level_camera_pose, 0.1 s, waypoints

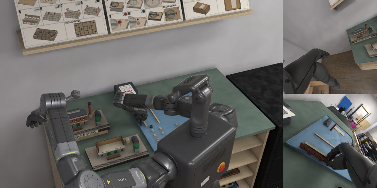R 9 1415 1632, 7 100 3, 93 -7 37, 0, tips 14 39 126, 24 54 126, 7 54 126, -10 40 66, -21 39 59. L -336 953 1034, 0 100 0, 71 0 -71, 96, tips 15 12 123, 21 -106 124, 4 -106 125, -13 -107 122, -28 -104 102. Base. Camera 1454, 1 60 80, 100 -1 0
R502854658507600503593493537000t500500500i500500500m500500500r500500500l500500500 L416738509500600500571500429096t500500500i500500500m500500500r500500500l500500500 B500500500

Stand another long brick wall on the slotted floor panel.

R502850658507600503593493537000t502516494i498496497m499495497r500500497l501501498 L416738508500600500571500429096
